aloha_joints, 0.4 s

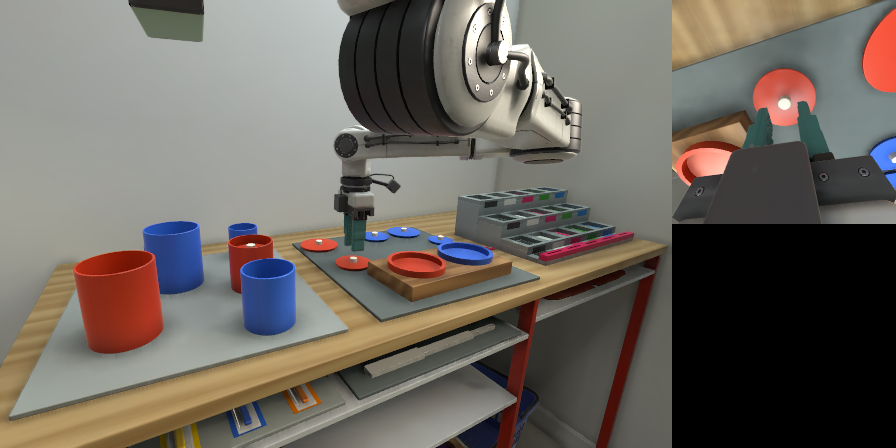R joints 72 83 -100 124 79 -86 -37, 758 -133 63, 0 0 -100, 100 0 0, 32. Torso joints 449. Base. Camera 58 180 316, 90 -34 -26, -35 -94 2
[1.249, 1.445, -1.741, 2.167, 1.373, -1.498, -0.640, 0.34, 0.449, 0.000, 0.000, 0.000]

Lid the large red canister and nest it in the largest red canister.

[1.246, 1.436, -1.753, 2.160, 1.358, -1.494, -0.640, 0.34, 0.449, 0.000, 0.000, 0.000]
